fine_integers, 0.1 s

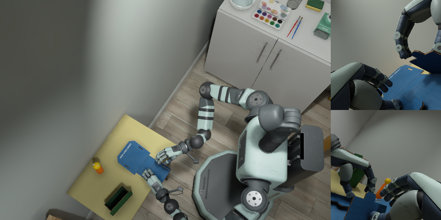R 470 53 51, 55 54 -64, 67 17 72, 29, tips 12 18 104, 17 60 105, 4 60 105, -10 59 102. L 519 111 30, 44 -55 -71, -59 41 -69, 25, tips 13 -21 105, 18 -59 105, 4 -58 105, -10 -59 102. Base. Camera 409 465 1681, 5 -39 -92, -99 -16 1
47008,5283,5085,14588,22593,12311,2948,1218,1794,10394,1728,5963,10464,365,6041,10496,-1037,5885,10236,51872,11144,3030,-11722,24855,-11054,2455,1272,-2125,10485,1757,-5870,10546,361,-5810,10507,-1043,-5907,10193,0,0,0

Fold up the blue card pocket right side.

48868,6377,4258,14834,22930,11700,1911,1318,2594,10294,1728,5563,10464,365,5741,10496,-1037,5931,10236,51704,11151,2509,-11751,24925,-10976,3946,1257,-626,10485,1761,-5890,10550,363,-5829,10514,-1046,-5901,10196,13,12,-2
